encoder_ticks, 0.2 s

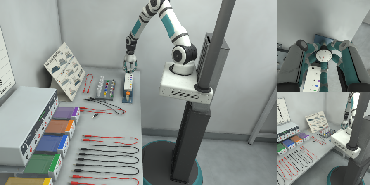R joints 40 41 107 0 32 165, 450 -328 79, 0 0 -100, -90 43 0, 38, tips 0 -27 147, 26 -9 146, 16 22 147, -15 22 146, -25 -8 147. Torso joints 745. Base. Camera 143 1178 843, 12 -84 -53, -98 -19 9
2505,2513,3265,2051,2415,3926,38,0,-27,147,26,-9,146,16,22,147,-15,22,146,-25,-8,147,745,0,0,2048

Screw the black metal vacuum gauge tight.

2505,2515,3263,2051,2415,3904,38,0,-27,147,27,-8,146,16,22,146,-15,22,146,-25,-8,146,745,0,0,2048
